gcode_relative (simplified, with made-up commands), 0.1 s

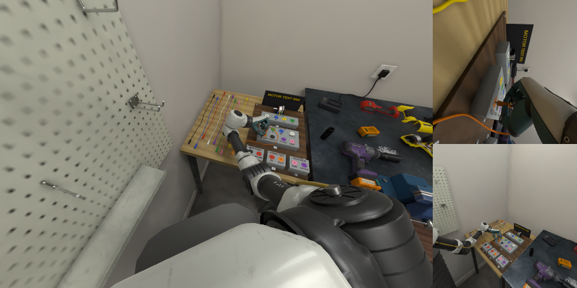R 435 -478 67, -64 -50 -58, 57 -82 8, 0, tips 16 36 106, 18 56 109, 6 45 63, -10 43 56, -22 42 51. Base. Head -22 53. Camera 61 -31 666, 55 -22 -81, -37 -93 0

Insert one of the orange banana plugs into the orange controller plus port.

G91 G1 X0.3 Y-0.4 Z-1.0 A0.3 B-0.2 C-0.1 S0.0
